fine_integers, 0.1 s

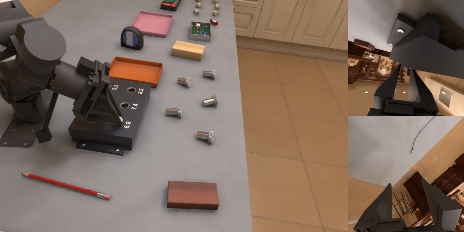R 328 -306 135, 55 9 -83, 50 76 41, 75. L 263 245 52, 87 11 -49, -16 99 -6, 25. Camera 343 -180 437, 7 75 -65, 100 -2 9
32847,-30615,13457,8539,24569,3730,7500,26257,24452,5236,-1973,20681,377,2494

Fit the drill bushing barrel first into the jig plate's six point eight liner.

32846,-30604,13453,8535,24573,3731,7500,26279,24427,5263,-1977,20662,367,4394
